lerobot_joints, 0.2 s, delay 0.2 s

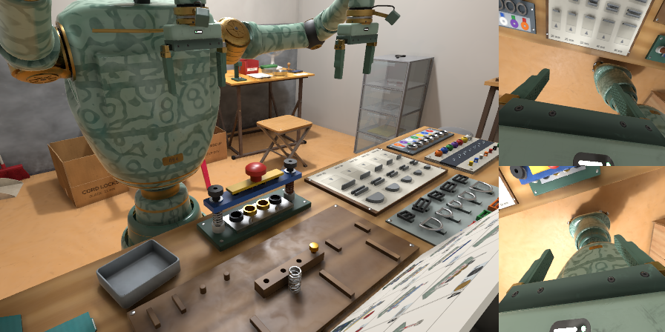R joints 125 5 -81 117 -97 107 -101, 284 34 1073, 0 0 -100, 0 -100 0, 110. L joints 52 88 -15 114 163 -152 90, 365 463 1063, 0 0 -100, 0 -100 0, 110. Torso joints 264. Base. Camera 919 -276 1199, -74 52 -43, 58 81 -2
{"right_j1.pos": 125.3, "right_j2.pos": 5.4, "right_j3.pos": -81.5, "right_j4.pos": 116.6, "right_j5.pos": -97.5, "right_j6.pos": 107.1, "right_j7.pos": -101.5, "right_grip.pos": 100, "left_j1.pos": 52.2, "left_j2.pos": 88.5, "left_j3.pos": -15.4, "left_j4.pos": 113.7, "left_j5.pos": 163.3, "left_j6.pos": -151.7, "left_j7.pos": 89.9, "left_grip.pos": 100, "t1.pos": 264.4, "forward.pos": 0.0, "left.pos": 0.0, "turn_left.pos": 0.0}

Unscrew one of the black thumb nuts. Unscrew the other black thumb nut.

{"right_j1.pos": 125.2, "right_j2.pos": 5.5, "right_j3.pos": -81.5, "right_j4.pos": 116.7, "right_j5.pos": -97.5, "right_j6.pos": 107.1, "right_j7.pos": -101.5, "right_grip.pos": 100, "left_j1.pos": 52.6, "left_j2.pos": 88.2, "left_j3.pos": -15.6, "left_j4.pos": 113.7, "left_j5.pos": 163.8, "left_j6.pos": -152.5, "left_j7.pos": 90.7, "left_grip.pos": 100, "t1.pos": 264.4, "forward.pos": 33.8, "left.pos": 46.1, "turn_left.pos": 2.4}
